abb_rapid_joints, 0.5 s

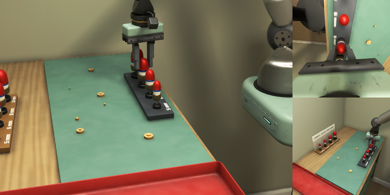R joints 43 16 32 120 -12 47 77, 440 -102 960, 0 0 -100, 98 18 0, 31. Torso joints 498. Camera 738 1160 1435, -22 -89 -41, -97 24 -1
MoveAbsJ [42.6,16.2,32.2,120.2,-11.8,46.6,76.6], vmax, fine, tool0;
g_MoveTo 31.1;
Set_torso [497.8];

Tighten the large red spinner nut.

MoveAbsJ [31.8,14.9,19.7,120.2,-6.9,46.0,138.3], vmax, fine, tool0;
g_MoveTo 0.4;
